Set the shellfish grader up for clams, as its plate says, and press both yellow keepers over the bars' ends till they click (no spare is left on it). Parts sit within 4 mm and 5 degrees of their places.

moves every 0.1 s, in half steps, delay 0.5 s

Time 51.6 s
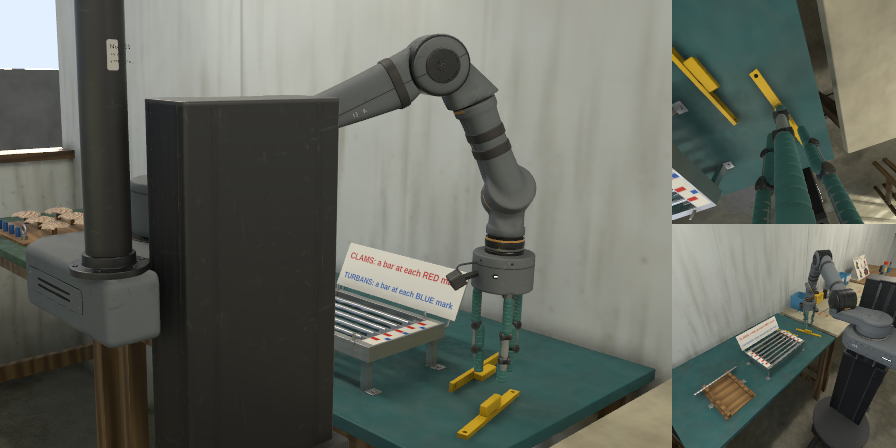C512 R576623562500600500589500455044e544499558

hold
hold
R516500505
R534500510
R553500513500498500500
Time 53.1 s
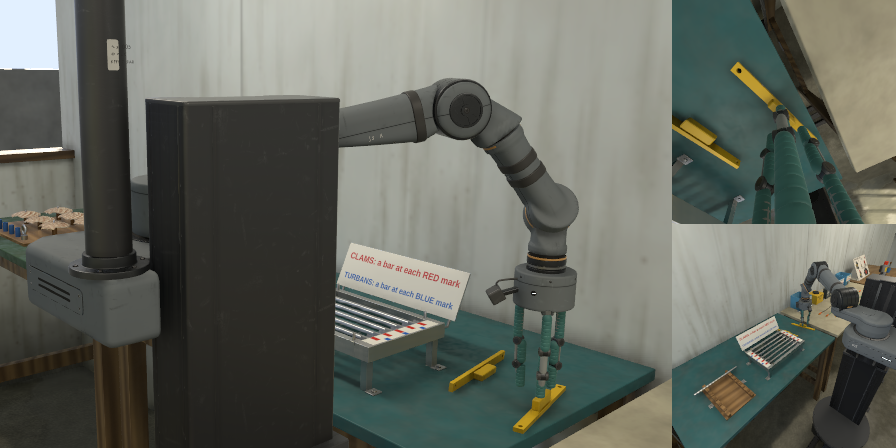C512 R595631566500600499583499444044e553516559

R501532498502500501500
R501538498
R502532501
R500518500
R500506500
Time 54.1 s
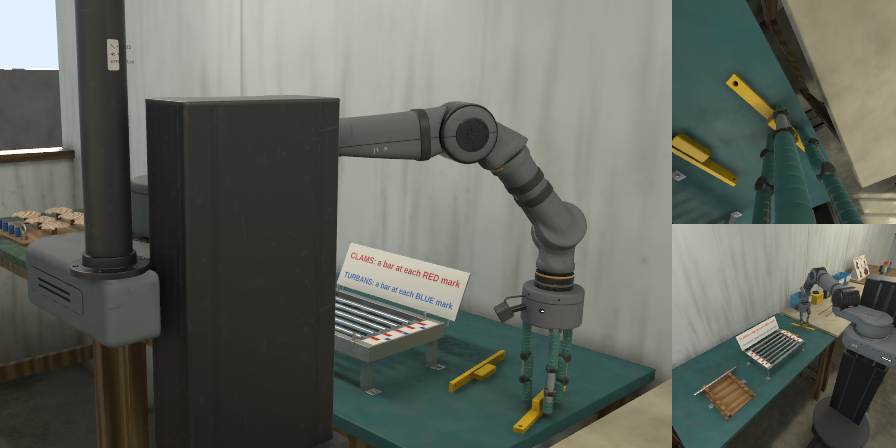C512 R598638567500600500583500445044e555524558

hold
hold
hold
hold
hold
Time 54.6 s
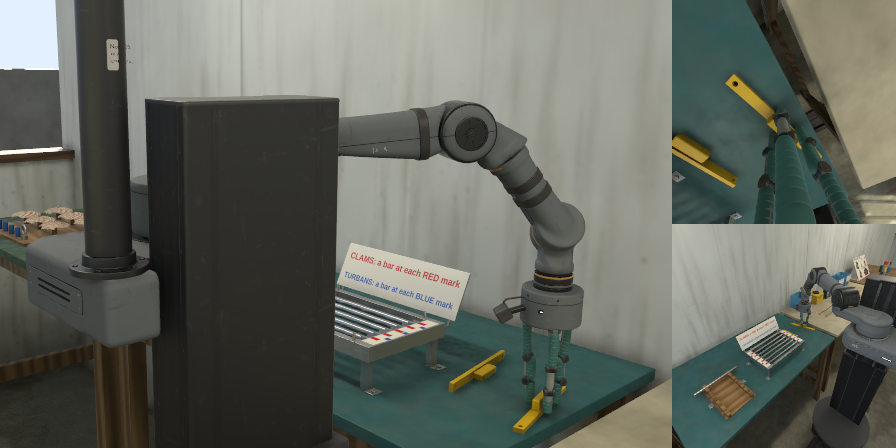C512 R598638567501600500583500445027e555524558

hold
hold
hold
R497480501
R491462506
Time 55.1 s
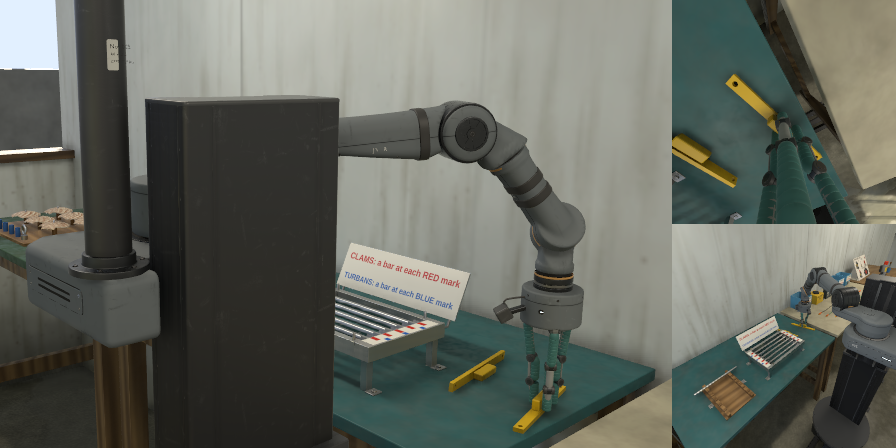C512 R598638567501600500583500445022e555524558

R469456518500502500500
R446462532500506500500
R427464543500508500500
R413466548499508502500
R408466552499510502500
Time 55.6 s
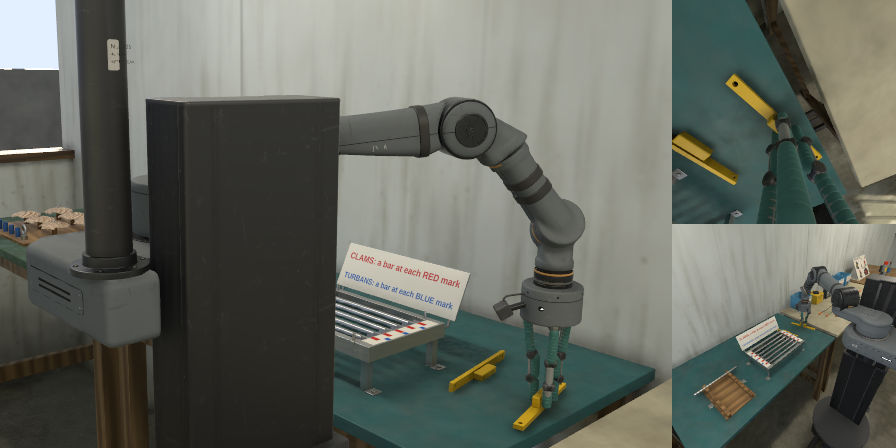C512 R598636567501600500583499445022e554523558

R409466551498510503500
R411466552498510503500
R411466552499508502500
R408466552499508502500
R409464551501510503500
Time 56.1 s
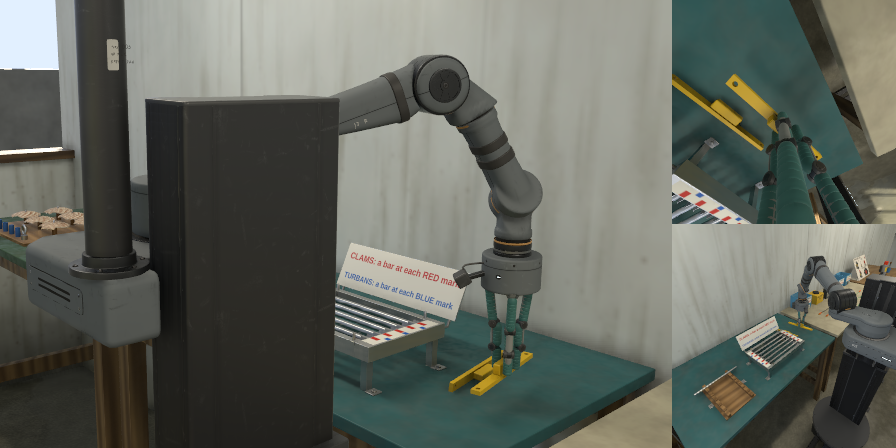C512 R580625577502600501580499440022e545507566

R411466552501510503500
R412468550499508502500
R424472543499508502500
R439480534499506502500
R464500522499504502500
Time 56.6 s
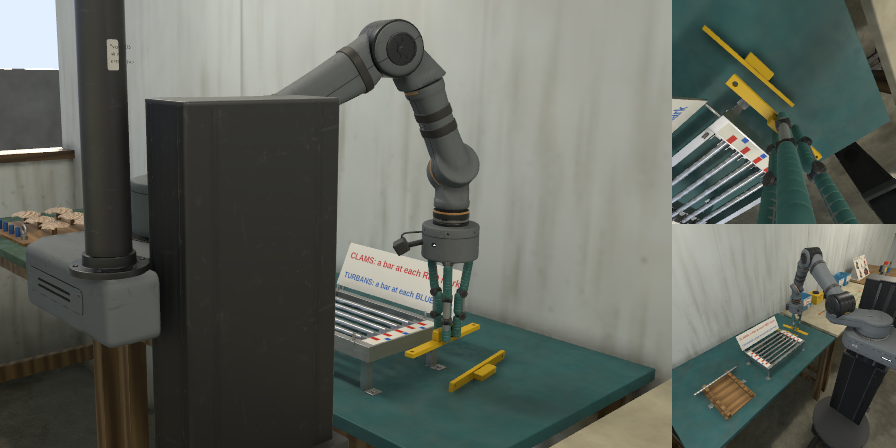C512 R556616592502600500574499433022e527493578

R483516511
R495514504
R499504502502500501500
hold
hold
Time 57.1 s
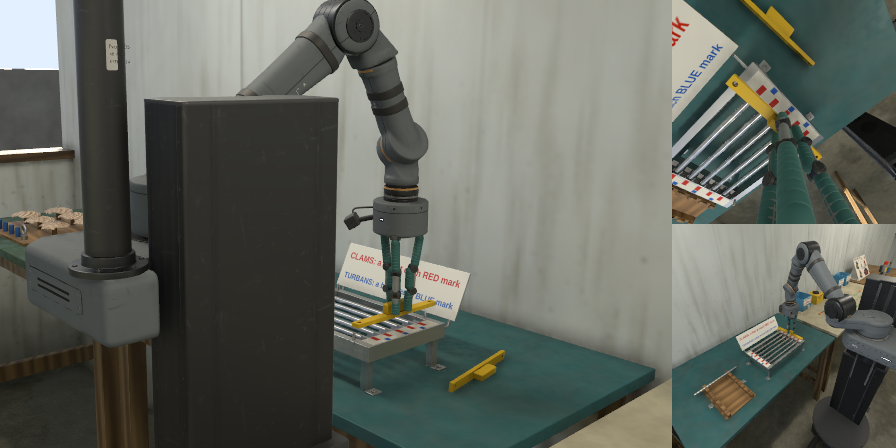C512 R536609603501600500569499428022e510484587

R502504501
R502506504
R502510504
R502514501
R500516500
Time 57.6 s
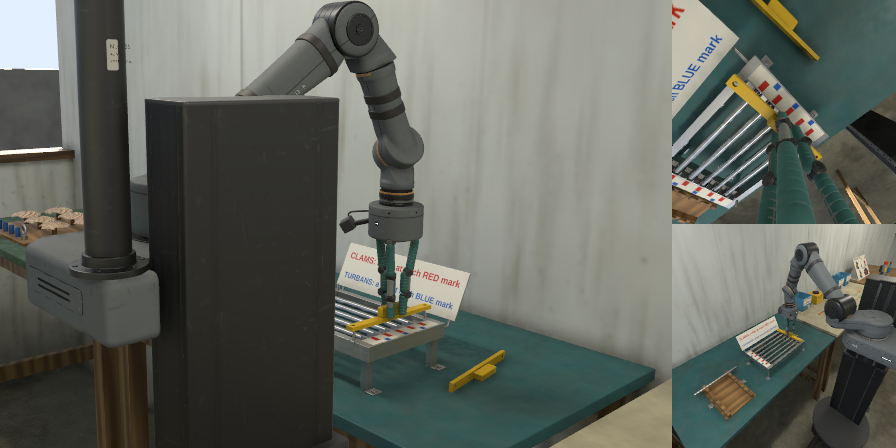C512 R535611604501600500568500427022e509486588

R500516500
R500510500
hold
hold
R500508500
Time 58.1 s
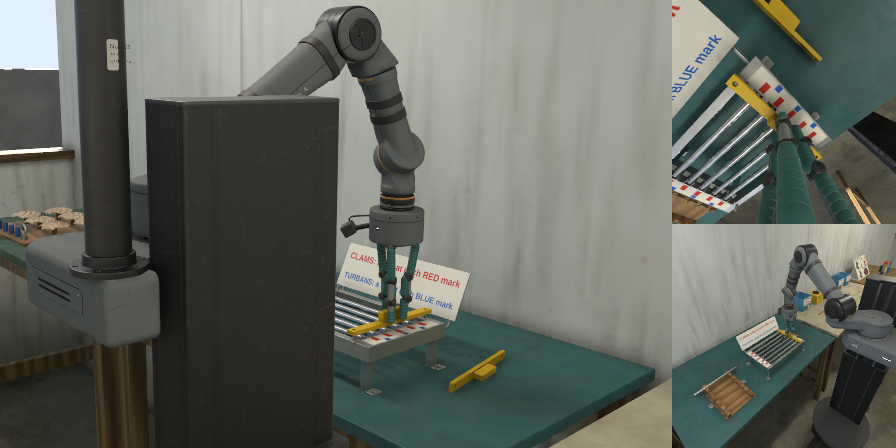C512 R535614605500600500569500427022e510487589

R500518500
R500526500
R500532500
R500534500
R500532500
R504504505500500500500
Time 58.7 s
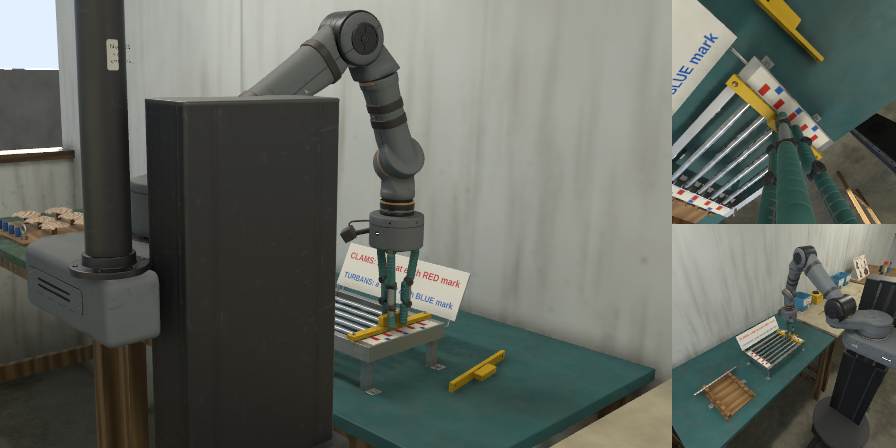C512 R535616605501600500569500427022e511489590

hold
hold
hold
hold
R502502504
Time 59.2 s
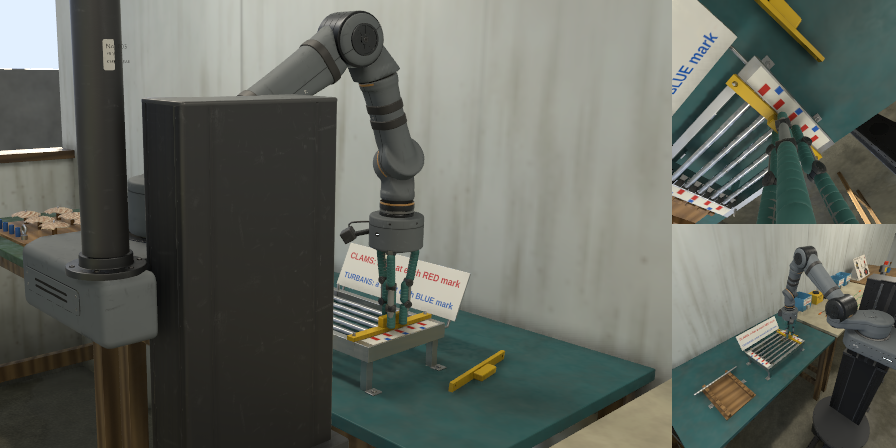C512 R535616605501600501569500427022e512490590

R503500502
R502500501
R502498501
R502494501
hold
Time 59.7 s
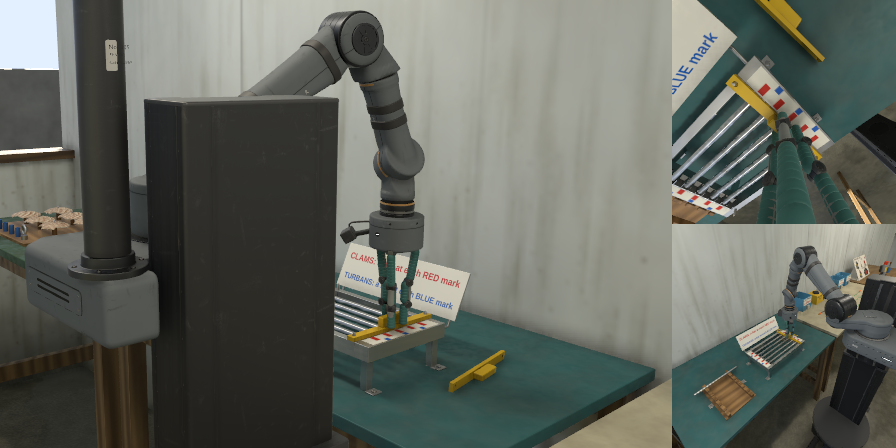C512 R535616605500600501569500427022e512489590

hold
R502494501500500500511
hold
hold
hold
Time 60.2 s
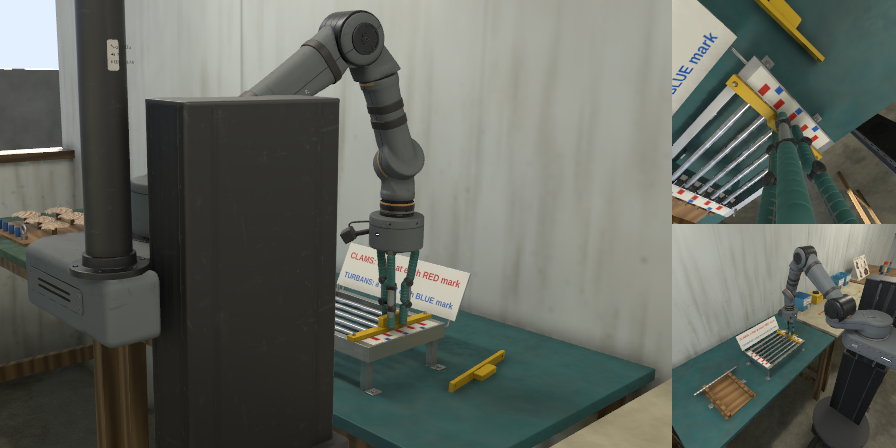C512 R535616605501600501569500427022e512489589

hold
hold
hold
hold
R500482500
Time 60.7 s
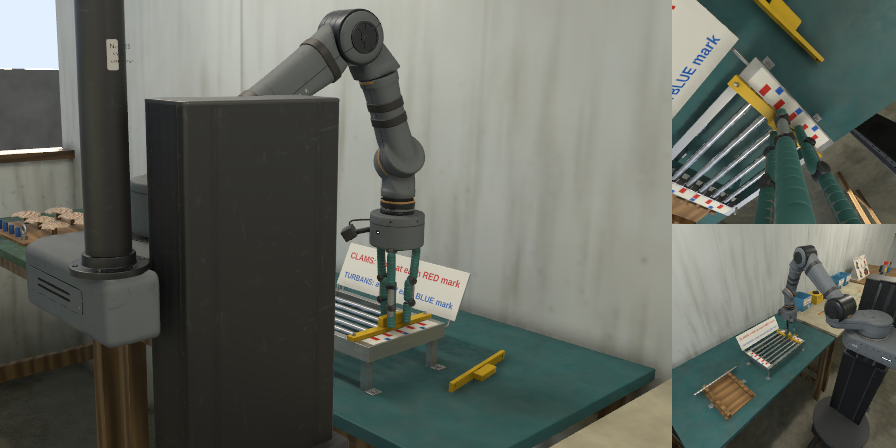C512 R536615605501600501569500427033e511489589

R503464499
R511460498498498499500
R523468494495496497474
R544492488493494493500
R559518483490492489500
R572538478487490487500
R580546476485488486500
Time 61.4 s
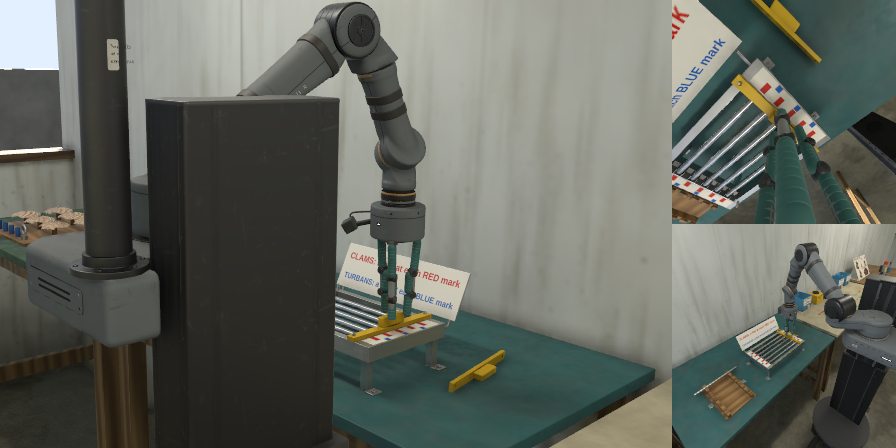C512 R536610605501600501569500427033e510486588

R583548475485488486500
R583550475487488484500
R569556478490490486500
R550560482494492491500
R532552488497496493500
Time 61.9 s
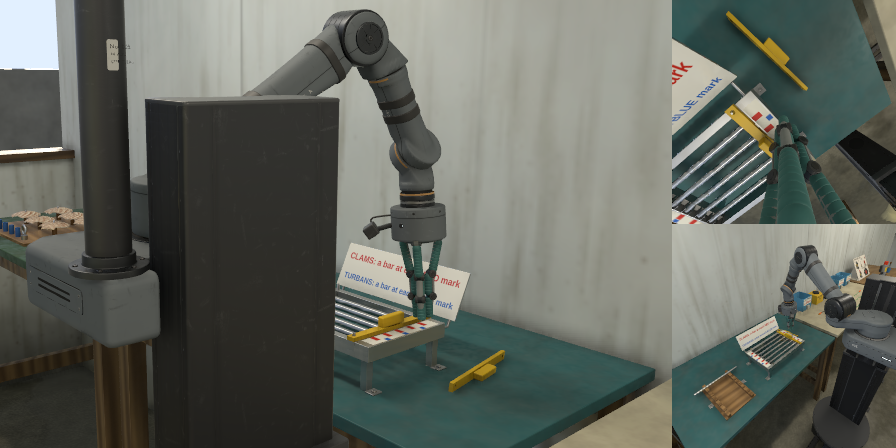C512 R551613600509599492573488433005e513489588

R517540492
R506522499
hold
hold
hold
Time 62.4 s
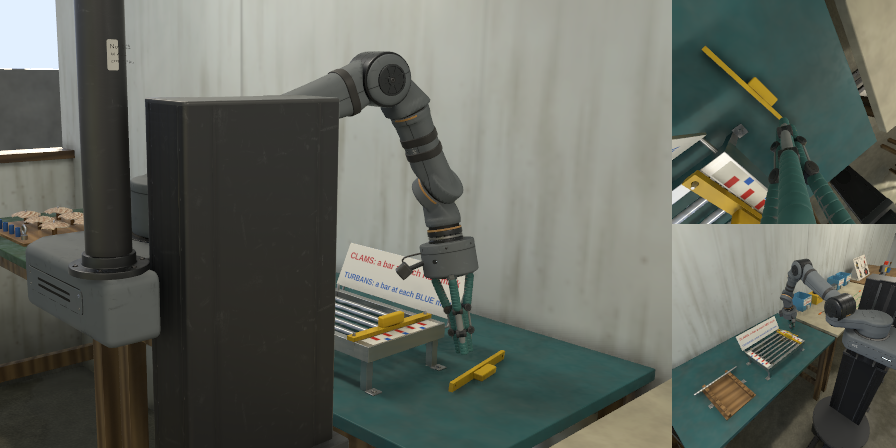C512 R568628594519597484577475442004e524505590

R499514497
R499526497498498499500
R498526499
R496518502500500500500
R491510506
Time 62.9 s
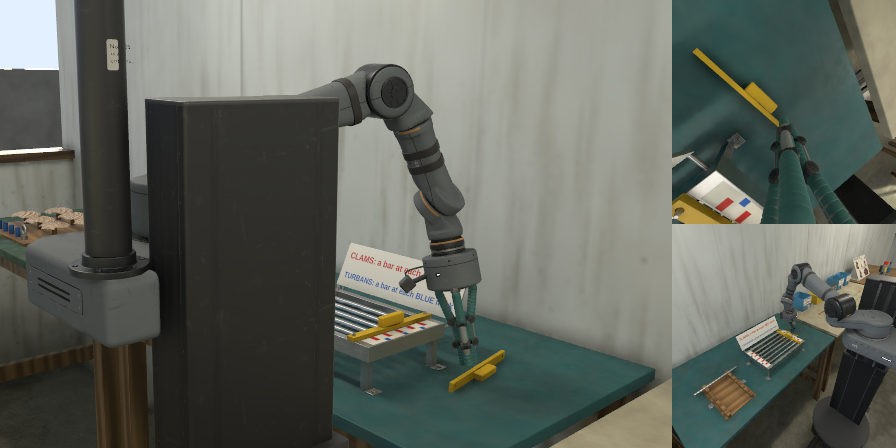C512 R569631594521597484577474442004e525510590

R487506508
R485504512
R483502511499500502497
R487496508500500500497
R493488507
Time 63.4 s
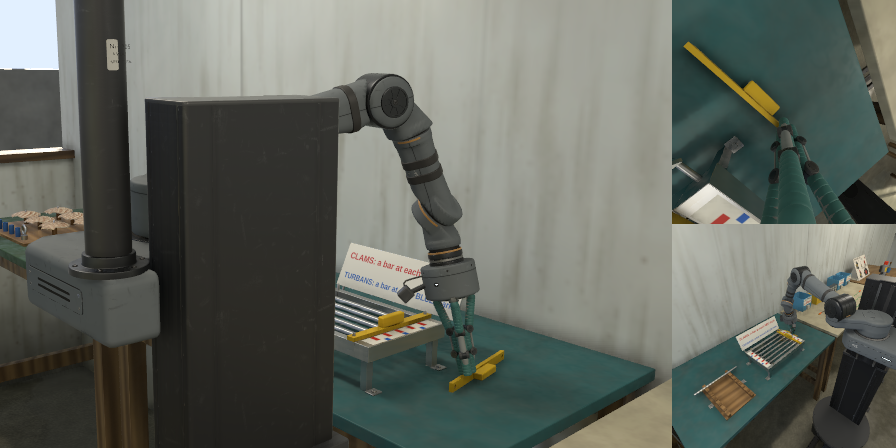C512 R569636594521596484577473442003e525514591

R500476507503500502504
R507472512508500505500
R518478516516498508500
R525490524522498510540
R530496527526498512540
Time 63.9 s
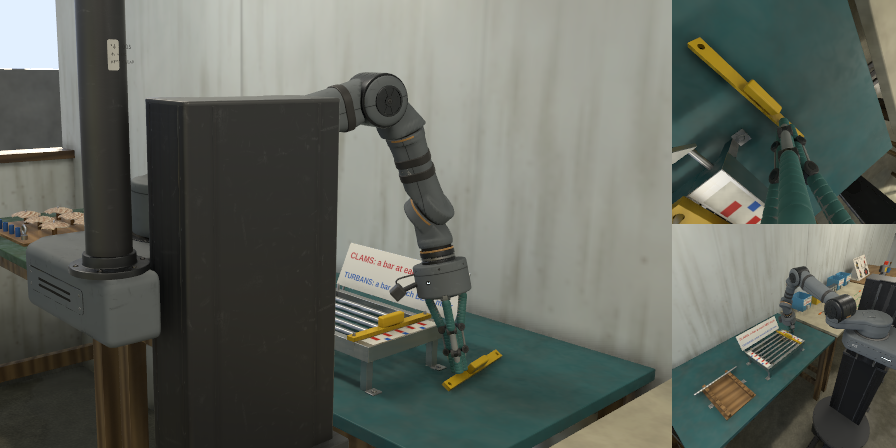C512 R565635597521596484577473442002e522513593

R532494528526498512538
R527496520522498510500
R518496516517498507500
R508498510511500505500
hold
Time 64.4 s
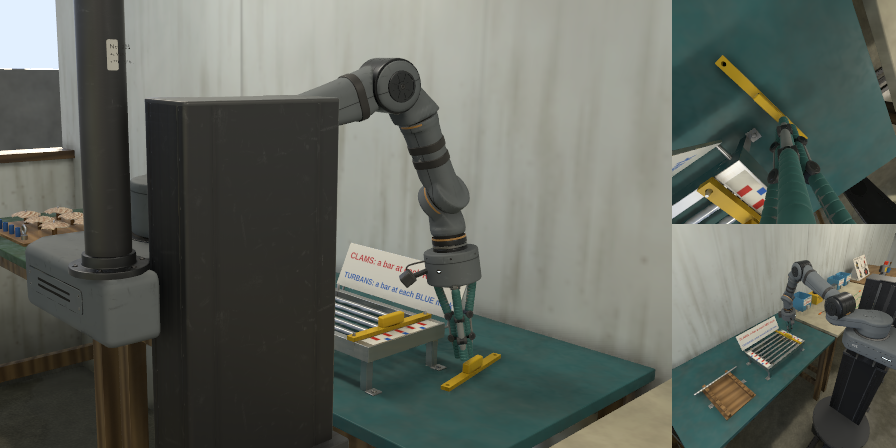C512 R569631601516599496579485441010e528508589

hold
hold
hold
hold
R502516501501498498500
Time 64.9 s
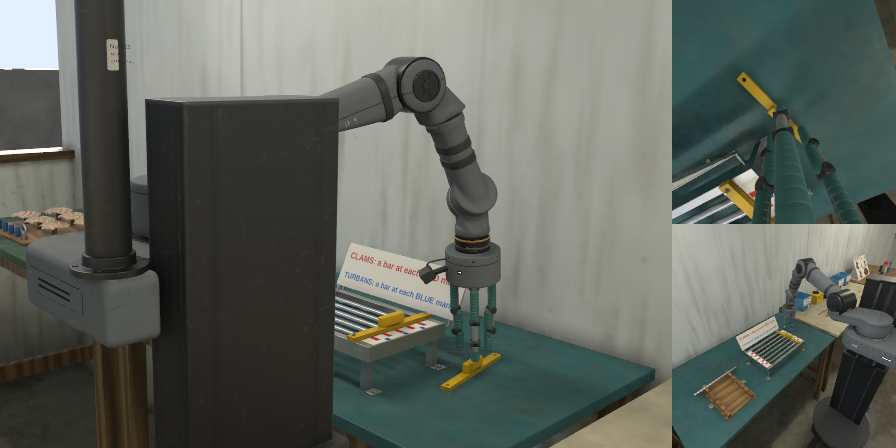C512 R574630605509599511580499440045e537507582

R503530502
R505536503
R505530503
R502518501
R502506501
hold
